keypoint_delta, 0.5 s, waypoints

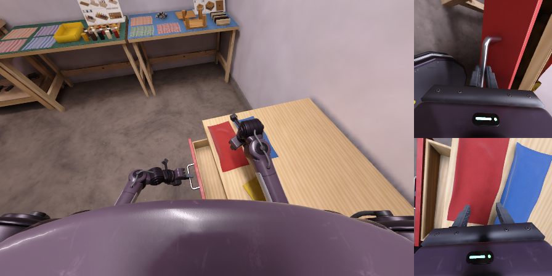R 153 596 336, 0 97 26, 82 -15 56, 60. L -98 790 227, 68 71 19, 68 -71 19, 12. Base. Head 0 58. Camera 1498, 0 85 53, 100 0 0

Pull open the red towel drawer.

R500500500 L448499485492509498507493503 B500500500
